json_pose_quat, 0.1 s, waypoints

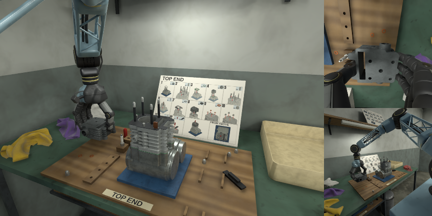R 684 171 113, 0 1 -100, -11 99 1, 101, tips 0 -64 176, 30 55 178, 0 61 178, -30 55 178. Base. Camera 204 -407 442, 82 45 -35, 48 -88 -1
{"arm": {"position": [0.684, 0.171, 0.113], "rotation": [0.001, -0.054, 0.999, 0.003], "gripper": 0.101, "thumb": [0.000, -0.064, 0.176], "index": [0.030, 0.055, 0.178], "middle": [0.000, 0.061, 0.178], "ring": [-0.030, 0.055, 0.178]}, "base": [0.000, 0.000, 0.000]}

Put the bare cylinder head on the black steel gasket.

{"arm": {"position": [0.683, 0.167, 0.209], "rotation": [0.003, -0.052, 0.999, 0.000], "gripper": 0.087, "thumb": [0.000, -0.029, 0.173], "index": [0.030, 0.037, 0.177], "middle": [0.000, 0.037, 0.177], "ring": [-0.030, 0.036, 0.176]}, "base": [0.001, 0.000, 0.000]}
